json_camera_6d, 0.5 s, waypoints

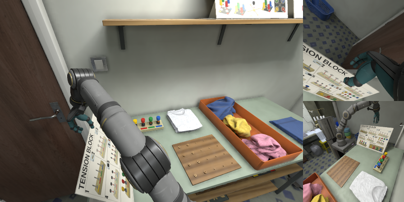R -264 109 508, 29 77 58, -96 26 13, 40, tips 12 13 104, 20 65 105, 5 66 106. Base. Camera 1482, 0 -83 -56
{"arm": {"position": [-0.264, 0.109, 0.508], "rotation": [0.049, 0.589, -0.807, -0.956, 0.261, 0.133], "gripper": 0.040, "thumb": [0.012, 0.013, 0.104], "index": [0.020, 0.065, 0.105], "middle": [0.005, 0.066, 0.106]}, "base": [0.000, 0.000, 0.000]}

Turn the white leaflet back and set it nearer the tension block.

{"arm": {"position": [-0.270, 0.121, 0.504], "rotation": [0.209, 0.545, -0.812, -0.931, 0.364, 0.004], "gripper": 0.040, "thumb": [0.011, 0.012, 0.104], "index": [0.020, 0.065, 0.105], "middle": [0.005, 0.066, 0.106]}, "base": [0.000, 0.000, 0.000]}
